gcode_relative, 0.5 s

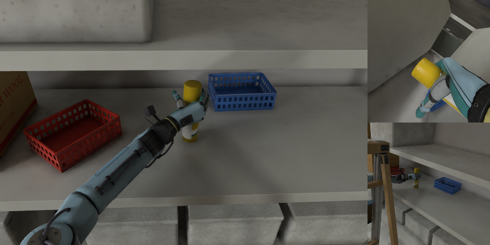R 207 -814 173, -23 -94 24, -93 28 22, 65, tips 11 -28 115, 19 54 118, 5 49 114, -11 44 109, -23 48 107. Camera 293 -22 617, -5 -81 -59, -100 5 1

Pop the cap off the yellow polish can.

G91 G1 X0.0 Y0.0 Z0.0 A0.0 B0.0 C0.0 S86.4
M100 (thumb) 1.4 -0.6 0.1
M100 (index) -1.2 20.9 5.4
M100 (middle) 0.9 18.9 9.1
M100 (ring) -1.8 19.0 8.6
M100 (little) -0.3 19.7 2.8
